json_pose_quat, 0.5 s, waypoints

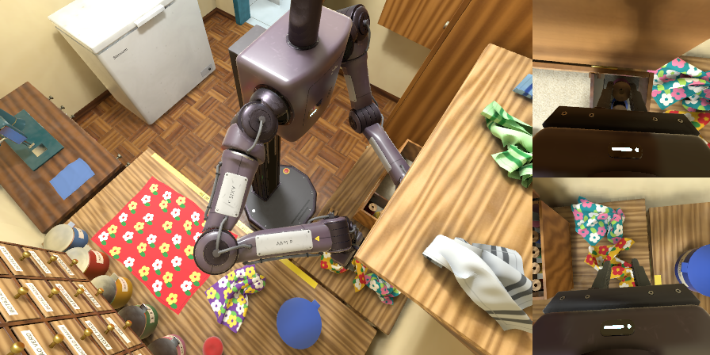R 488 -257 1014, 50 0 -87, 0 -100 0, 37. L 639 -16 946, 38 0 -92, 0 -100 0, 27. Base. Camera 341 -485 1879, -28 31 -91, 79 62 -4
{"right": {"position": [0.488, -0.257, 1.014], "rotation": [0.000, -0.966, 0.000, -0.260], "gripper": 0.037}, "left": {"position": [0.639, -0.016, 0.946], "rotation": [0.001, -0.981, 0.001, -0.194], "gripper": 0.027}, "base": [0.000, 0.000, 0.000]}

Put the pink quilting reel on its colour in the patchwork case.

{"left": {"position": [0.639, -0.016, 0.933], "gripper": 0.023}}
